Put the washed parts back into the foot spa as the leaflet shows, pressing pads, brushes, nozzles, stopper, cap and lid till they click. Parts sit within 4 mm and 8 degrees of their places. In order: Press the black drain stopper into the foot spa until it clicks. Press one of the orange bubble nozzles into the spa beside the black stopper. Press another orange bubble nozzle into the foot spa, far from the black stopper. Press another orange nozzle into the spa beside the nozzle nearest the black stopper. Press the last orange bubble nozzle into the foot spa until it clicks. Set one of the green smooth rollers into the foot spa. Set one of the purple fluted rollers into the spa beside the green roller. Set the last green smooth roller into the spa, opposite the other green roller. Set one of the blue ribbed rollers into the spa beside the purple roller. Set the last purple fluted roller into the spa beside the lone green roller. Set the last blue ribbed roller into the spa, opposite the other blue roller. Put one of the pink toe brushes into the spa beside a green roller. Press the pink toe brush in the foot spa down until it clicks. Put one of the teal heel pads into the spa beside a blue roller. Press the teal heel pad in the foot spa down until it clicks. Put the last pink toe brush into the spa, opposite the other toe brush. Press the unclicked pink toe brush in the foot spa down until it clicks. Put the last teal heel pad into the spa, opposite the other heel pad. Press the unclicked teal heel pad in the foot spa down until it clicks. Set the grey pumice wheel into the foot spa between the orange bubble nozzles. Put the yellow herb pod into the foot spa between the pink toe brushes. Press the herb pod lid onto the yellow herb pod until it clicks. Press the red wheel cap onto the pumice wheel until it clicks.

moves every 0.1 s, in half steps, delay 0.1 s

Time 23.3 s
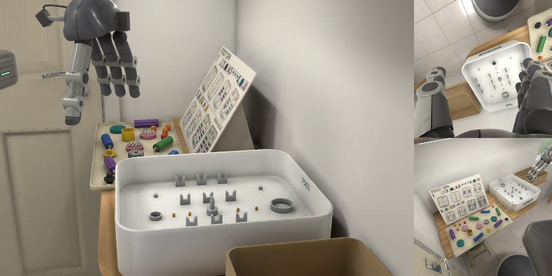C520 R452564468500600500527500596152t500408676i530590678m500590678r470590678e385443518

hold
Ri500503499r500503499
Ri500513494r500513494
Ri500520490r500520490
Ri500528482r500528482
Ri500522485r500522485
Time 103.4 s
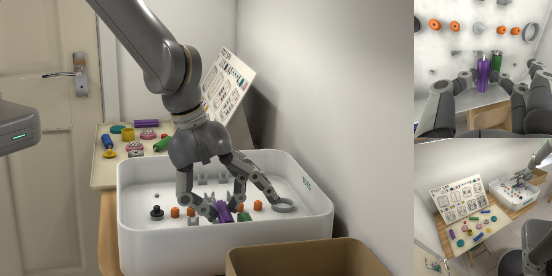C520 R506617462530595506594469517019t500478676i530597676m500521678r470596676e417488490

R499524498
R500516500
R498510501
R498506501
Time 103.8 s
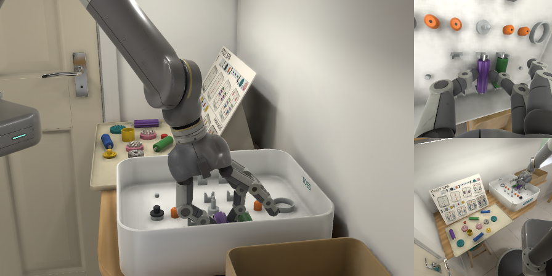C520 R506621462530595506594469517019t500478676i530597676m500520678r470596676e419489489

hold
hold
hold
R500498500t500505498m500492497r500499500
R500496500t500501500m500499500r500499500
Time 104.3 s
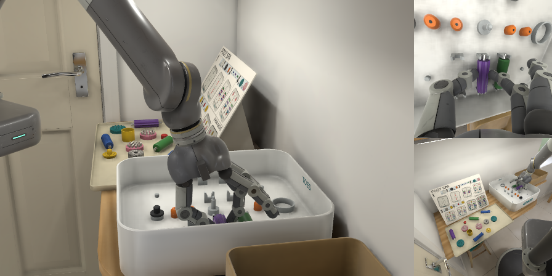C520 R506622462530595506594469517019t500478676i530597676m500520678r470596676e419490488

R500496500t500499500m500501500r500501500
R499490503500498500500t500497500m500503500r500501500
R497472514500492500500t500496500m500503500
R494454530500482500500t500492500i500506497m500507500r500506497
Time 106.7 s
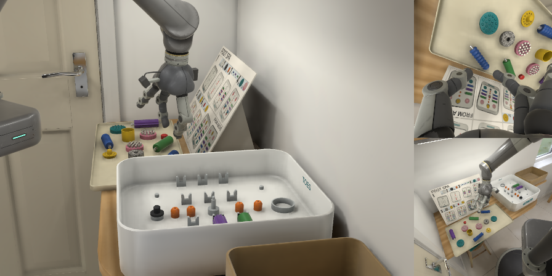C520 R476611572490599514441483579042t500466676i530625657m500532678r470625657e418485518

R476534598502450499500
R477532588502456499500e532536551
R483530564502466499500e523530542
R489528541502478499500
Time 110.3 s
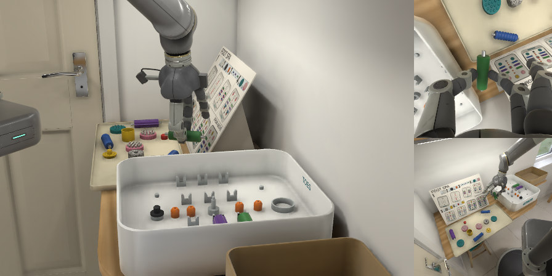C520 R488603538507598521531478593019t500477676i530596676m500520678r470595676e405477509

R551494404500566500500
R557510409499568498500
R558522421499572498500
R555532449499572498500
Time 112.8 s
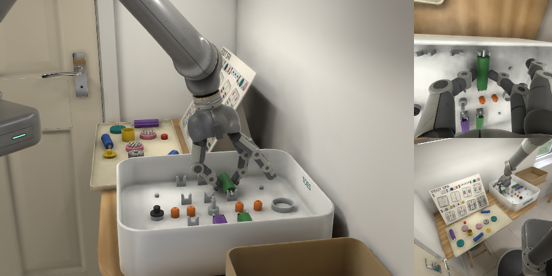C520 R511622510522597504596477516019t500477676i530595676m500520678r470595676e422488513

R500494500t500499500m500501500
R500490500500498500500t500498500m500502500
R492470503500490500500t500497500m500503500
R482448509500478500500t500496500m500504500
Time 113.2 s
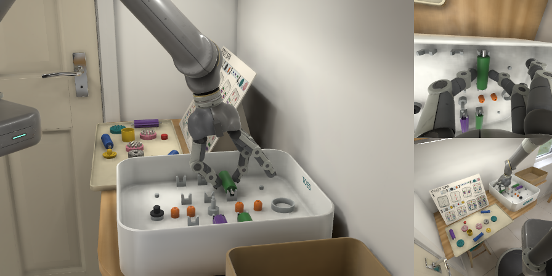C520 R511620510522597504596477518023t500475676i530595676m500522678r470595676e422488513

R463440520500454500500t500491500i500514492m500510500r500514492e452466486
R446444531501432502500i500517491r500520488
R439452535499422503500i500517490r500521487
R438460536498418504500i500515490r500515490
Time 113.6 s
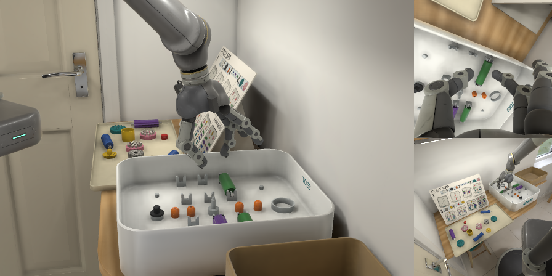C520 R500606517518597513577478560040t500467676i530612668m500531678r470612667e409479508

R441470544496418505500i500511490r500511492
R448480551494418506500i500512490r500508494
R454490561494416506500
R462498569493416504500i500506494
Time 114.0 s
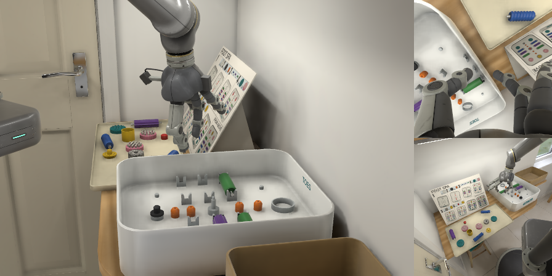C520 R489601526507598517533482593042t500466676i530620661m500532678r470623658e404476506

R469510576494418502500r500501498
R475518581494418502500i500502498r500502498
R480526583493420500500i500505496r500503497
R480532583496422498500i500505496
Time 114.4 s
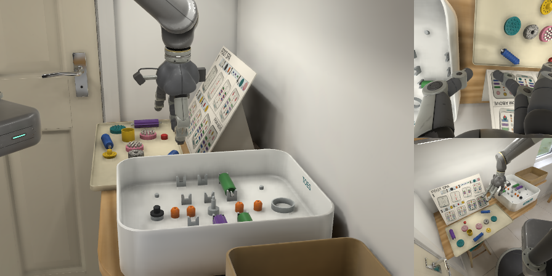C520 R482605545496599511463488592042t500466676i530622660m500532678r470622660e409479510

R478536582499420498500
R477540578499422498500e538526525
R479548569500430500500e539528527
R479550559500440500500
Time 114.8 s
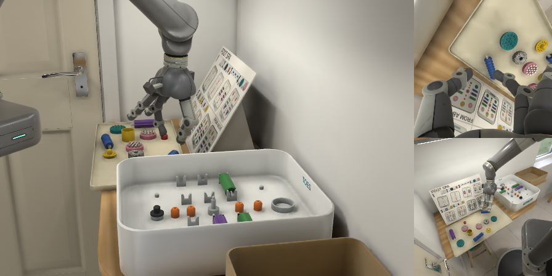C520 R477612560492599506421490561042t500466676i530624658m500532678r470622659e415483513

R486546540500458500500
R491540523502474499500
R495524511502488499500
hold
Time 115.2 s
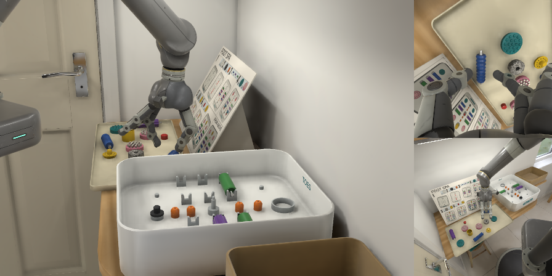C520 R475623569490599504407489535042t500466676i530624658m500532678r470622659e424490518

hold
hold
R502514499500498500500t500505500m500495500r500502498
R501530497m500494500
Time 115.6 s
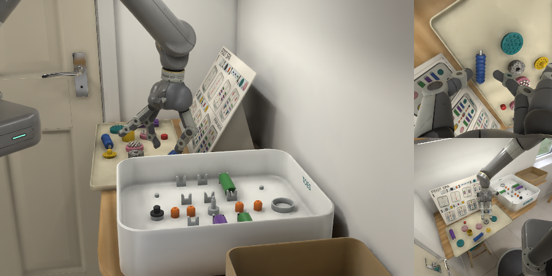C520 R475623569490599504407490535042t500466676i530624658m500532678r470622659e424489517

R501534497500498500500t500506500
R501528497500498500500t500506500m500494500r500503497
R502520499t500505500m500494500
R500514500t500505500m500494500
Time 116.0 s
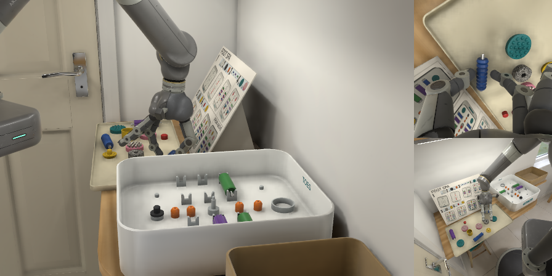C520 R475629568490599504406489534029t500473676i530624658m500525678r470621660e427493518

Rt500505500m500494500
R500502500t500505500m500494500
Rt500503499i500500499m500494498r500503497
Rt500506497i500497502m500489495r500500499
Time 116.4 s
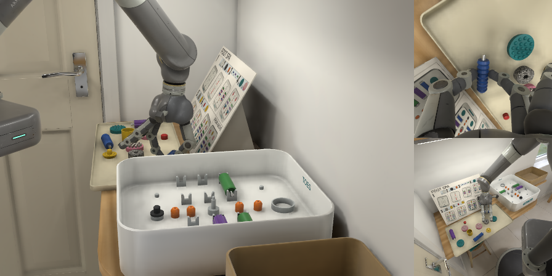C520 R475631568490599504406489533021t500476676i530623659m500521679r470621661e428494518

Rt500509496i500493506m500484493r500496503
Ri500493506r500494505
R499496498t500510497i500494504r500494504
R499476496500504500500i500494504r500496503
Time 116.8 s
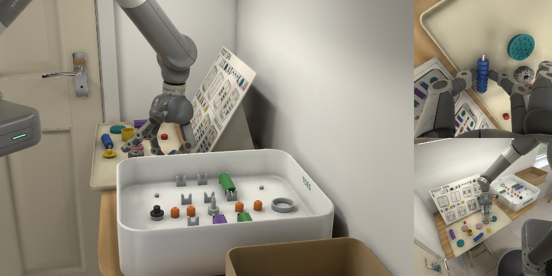C520 R475631568490599504406489533020t500477676i530614666m500520678r470613667e428494518

R502454484500510500500i500495503r500497502
R506438455500532500500i500493504r500495503
R513430426500554500500i500493504r500497502
R517430410501564502500i500493504r500497502
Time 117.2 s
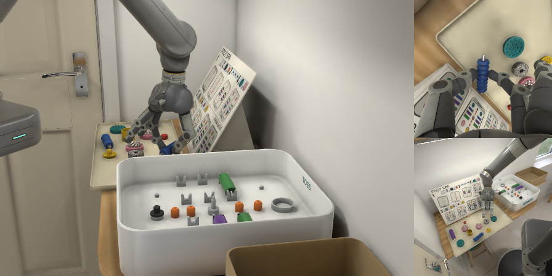C520 R476620561491599505414490550020t500477676i530607671m500520678r470608670e422488515

R516434405503568505500i500493504r500496502
R517438402506572506500r500498501
R516444398508572504500
R514458395508572504500i500498501r500497501
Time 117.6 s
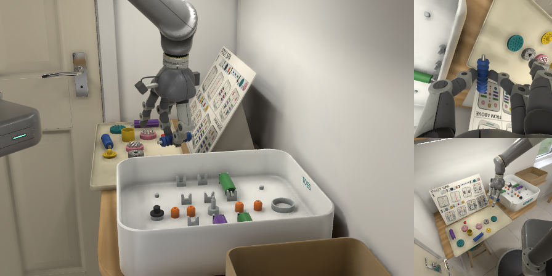C520 R480606540494599513452486587020t500477676i530599675m500520678r470604672e410480507

R516474391509574503500
R519490391511574502500
R520502389511574502500i500499500r500495502e488498474
R519510387509574499500r500495502e492500477
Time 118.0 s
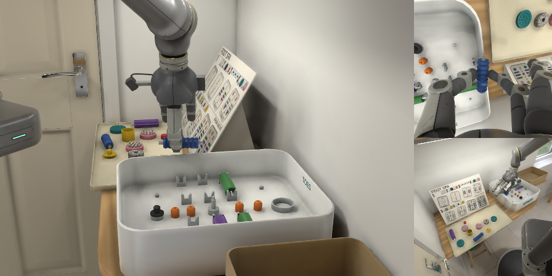C520 R484601516502597523508477597020t500477676i530598675m500520678r470601674e402477500

R518514390509572496500i500498500r500495502e491500475
R515518389507574496500i500497501r500496502
R514522390504574495500
R516522394502574496500
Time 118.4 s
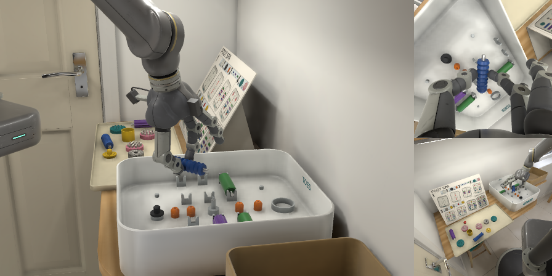C520 R488604491518596524559471575020t500477676i530595676m500520678r470595676e401477494

R517522395501574497500
R517522400499570498500
R516522412497562499500
R511528437497546499500
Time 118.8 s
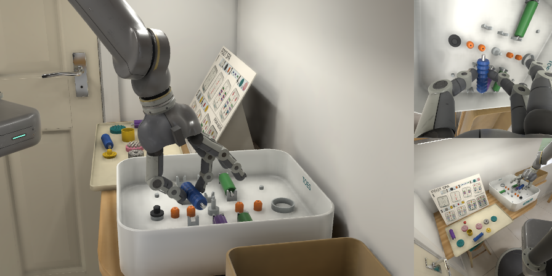C520 R493610465529595510591469527020t500477676i530595676m500520678r470594677e405480490

R508530461497528499500
R505518482497512499500
hold
R499500503
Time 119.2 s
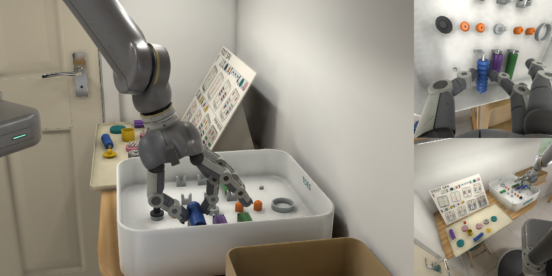C520 R494614460530595505594469515020t500477676i530595676m500520678r470594677e408482489

R498500501500500500500
R500502500
R500514500
R501526502500498500500
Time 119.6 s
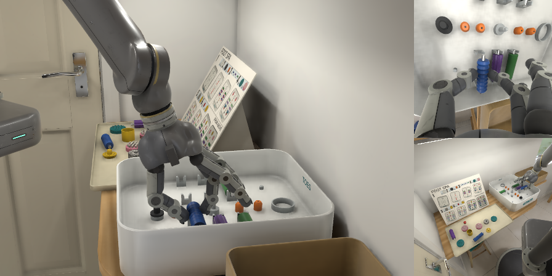C520 R494615460530595505594469515020t500477676i530595676m500520678r470594677e408482490

R500530500
R500524500
R498518501
R500514500
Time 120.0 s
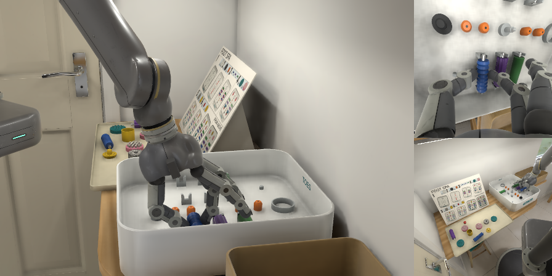C520 R494620460530595505594469516020t500477676i530595676m500520678r470594677e410484487

R500508500
hold
hold
hold
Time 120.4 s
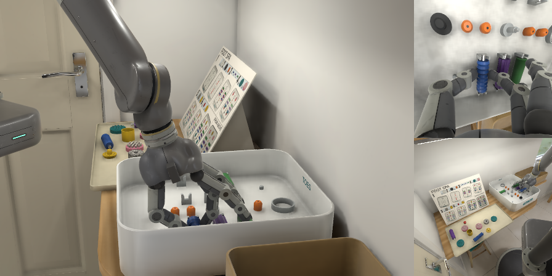C520 R494622460530595505594469516020t500477676i530595676m500520678r470594677e411485486

Rt500507497m500489496
R500496500t500502499m500496499
R500494500t500499500m500501500
R499490503t500498500m500502500
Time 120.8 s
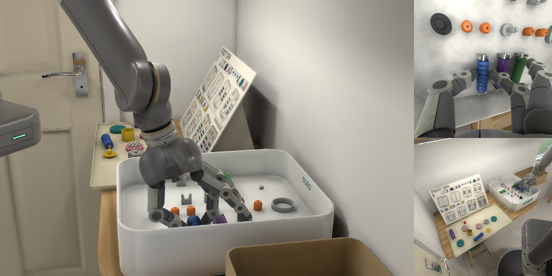C520 R494622460530595505594469516021t500476676i530595676m500520678r470594677e411485487

R493474519500504500500t500497500m500503500
R486456540500512500500t500496500m500504500
R478456572500518500500t500495500i500514492m500506500r500515492
R474464594500522500500i500520489r500520489
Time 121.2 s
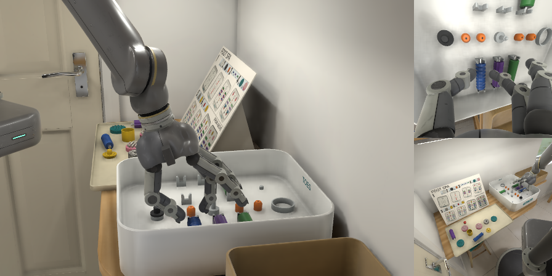C520 R492615466531595503594469510028t500473676i530595676m500524678r470594676e407481492

R473470600499524503500i500522487r500523485
R475472596499524503500i500517488r500516489e459474558
R478474594501524504500i500511491r500511491e459478539
R479474595501524504500i500507494r500507494e463484539
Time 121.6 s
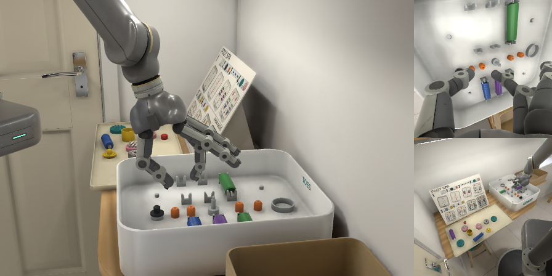C520 R485607491530595497595470490034t500470676i530620661m500528678r470620661e396473509

R480472597502524506500
R480474607503524508500i500502498
R479476617503528508500
R478484623503530508500
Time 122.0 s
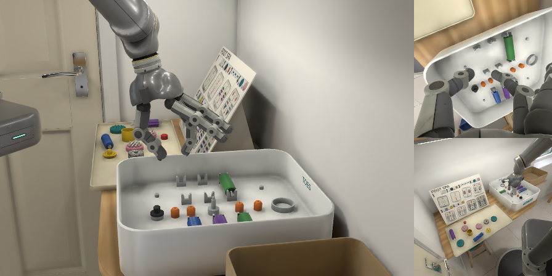C520 R481602511525597493593474474035t500470676i530624657m500528678r470624657e390470516

R476494626504530509500r500501500
R475504625505530511500
R475512625505530511500
R475516625507530510500
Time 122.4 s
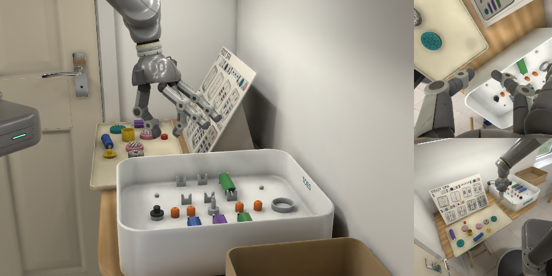C520 R475601539517598491586481453035t500470676i530624657m500528678r470625657e389471524

R475518625508530509500
R476520624507528507500
R476520624507528507500
R476520624507530507500
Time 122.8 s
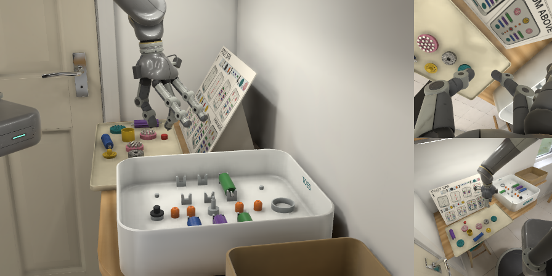C520 R470606567508599492574488433035t500470676i530624657m500528678r470625657e395475535

R476520624508530504500
R476520624508528504500
R475520625507528503500
R476520624506528501500
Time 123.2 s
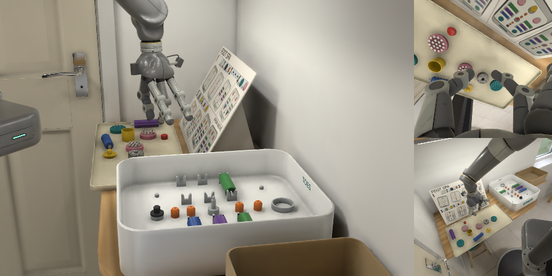C520 R464610595503600495556495418035t500470676i530624657m500528678r470625657e399481547

R474520623503528501500e500540572
R474518623503530501500e497544574
R475518625503530501500
R478518618502528499500
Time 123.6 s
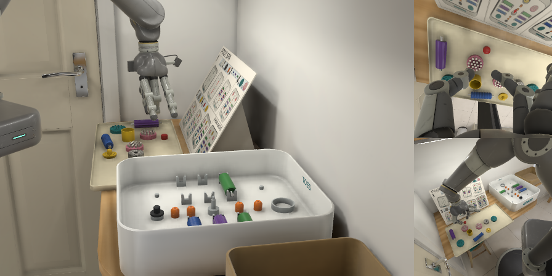C520 R458614623501600496536496407035t500470676i530624657m500528678r470625657e400490564

R478518611502524499500
R480518593502520499500
R487520564502514499500
R493516533502508499500
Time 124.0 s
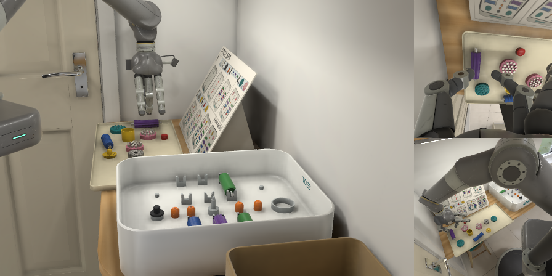C520 R453619646500600496519496402035t500470676i530624657m500528678r470625657e399502578

R498506511
R500500500
hold
hold
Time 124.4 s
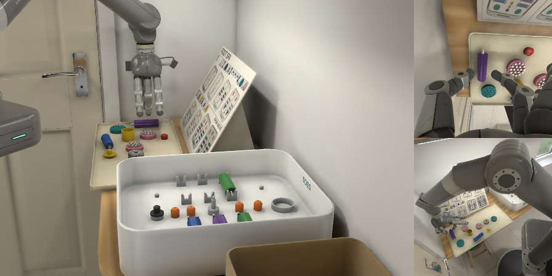C520 R453620648501600496516496401035t500470676i530624657m500528678r470625657e399505581

hold
R502514499t500505500m500495500
R503528501
R503532501m500495500
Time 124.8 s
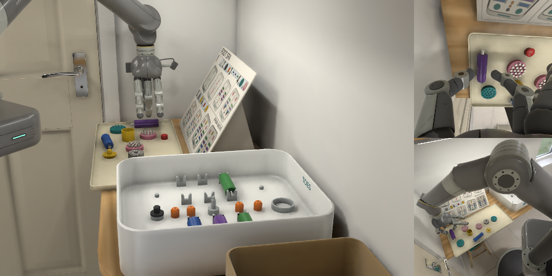C520 R453624648501600496516496401029t500473676i530624657m500525678r470625657e400507582

R503526501t500505500m500495500
R500518500t500505500m500495500
R500512500m500495500
R500506500t500505500m500494500
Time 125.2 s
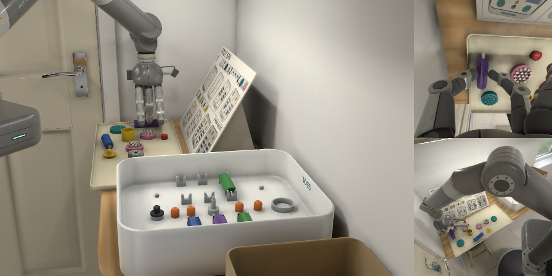C520 R453628649501600496516496401019t500477676i530624657m500520678r470625657e401509583

Rt500505500m500495500
Rm500494500
Rt500501500m500497499
Rt500503499i500498502m500493497r500498502
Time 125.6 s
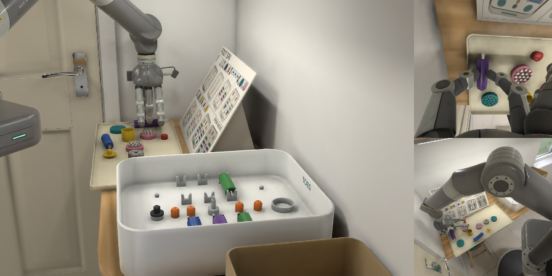C520 R453628649501600496516496401012t500481676i530624657m500516679r470625657e401509583

Rt500504498i500496504m500492496r500495504
Rt500506498i500494505m500492497r500494506
R504500492i500492506r500494505
R507500486i500492506r500493505
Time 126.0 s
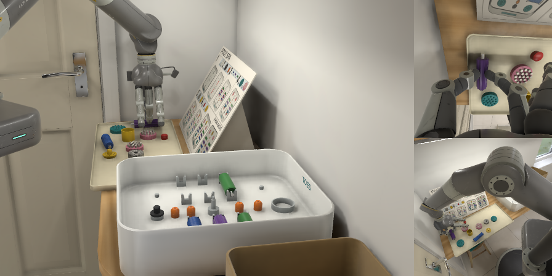C520 R453628648501600496516496401008t500482676i530620661m500513677r470620661e401509583

R509500482i500493505r500496503
R511502483i500495504
Ri500494504
R502502496
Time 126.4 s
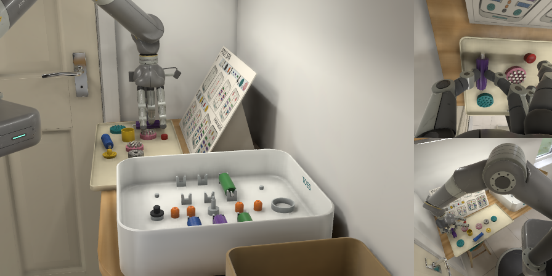C520 R456628645501600497516497401007t500482675i530611667m500513677r470612668e402508582

R499502498500500500500
hold
R500502500t500503499m500496499r500503498
R500500500t500501500m500499500r500501499
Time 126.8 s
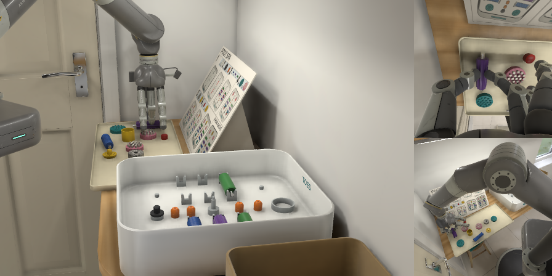C520 R456628645501600497516497401007t500482675i530608669m500513677r470612668e402507581

Rt500499500i500501500m500501500r500501500
R500496500t500498500m500502500
R500492500t500496500m500504500
R498490501t500495500i500499500m500505500r500499501
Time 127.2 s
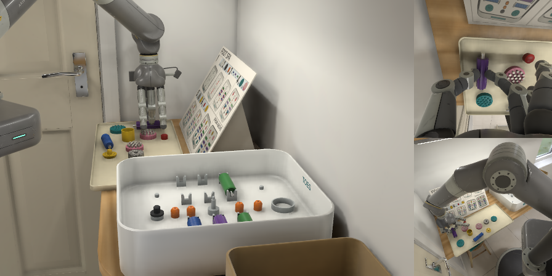C520 R456628645501600497516497401010t500481676i530610669m500514678r470613667e402507581

R497488499t500488500i500507495m500513500r500506495
R497486499t500487500i500511492m500515500r500507494
R494484499i500512491r500508493
R494486499i500509493r500509493
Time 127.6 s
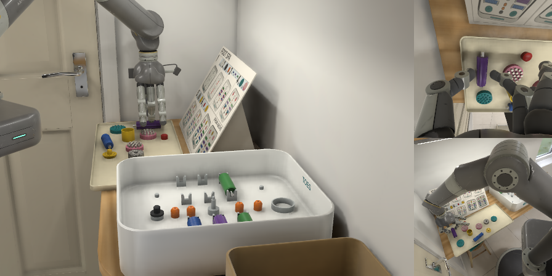C520 R455624645501600497516497401037t500469676i530618662m500529678r470617663e401505580

R494488499
R494492499i500503497
R494492499i500501499r500502498
Ri500501499r500501499
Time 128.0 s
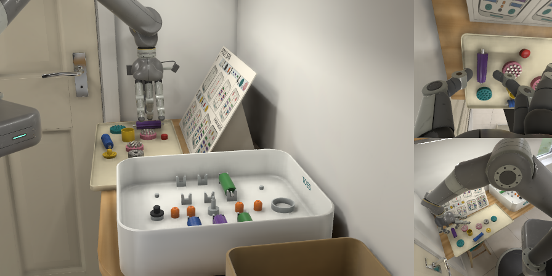C520 R454622645501600497516497401042t500466676i530622660m500531678r470624658e400504580

Ri500504496
hold
Ri500503497
R500502500t500504500i500502498m500497500
R498516501m500496500
R498530501500502500500t500505500i500503497
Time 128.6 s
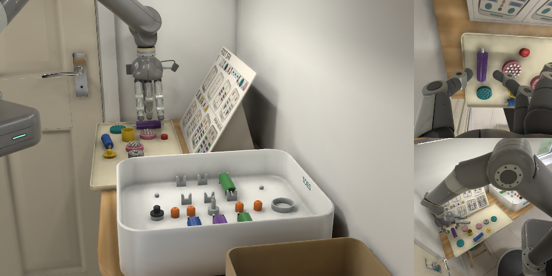C520 R454622645501600497516497401041t500467676i530622660m500531678r470625657e400504580

R498534501t500504500m500496500
R499530498t500504500m500496500
R499522498t500504500m500496500
R500514500t500504500m500496500
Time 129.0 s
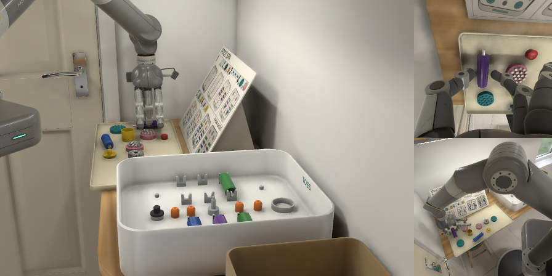C520 R453629645500600496516496401031t500472676i530621660m500526678r470625657e401507582

R500508500t500504500m500496500
Rt500504500m500496500
Rt500501500m500500501
Rt500502499i500503497m500496499r500498501
